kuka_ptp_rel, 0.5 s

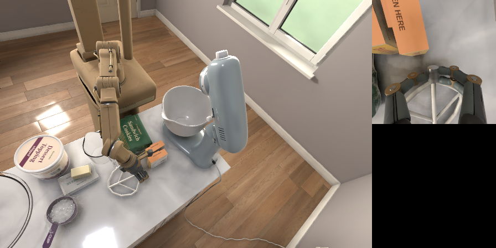R joints 24 76 38 7 73 -48, 517 -97 929, 26 34 -91, 96 -18 21, 14, tips 0 -15 107, 10 12 109, -10 14 108. Torso joints 528. Camera 753 -235 1707, -36 46 -81, 59 78 19

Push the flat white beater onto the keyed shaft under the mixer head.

PTP_REL {A1 0.01, A2 -3.57, A3 1.32, A4 -1.36, A5 2.47, A6 0.28}
GRIP(0.3)
SET_thumb({thumb_x 0.0, thumb_y 5.1, thumb_z -5.8})
SET_index({index_x 0.0, index_y -4.2, index_z -4.3})
SET_middle({middle_x 0.0, middle_y -5.1, middle_z -2.4})
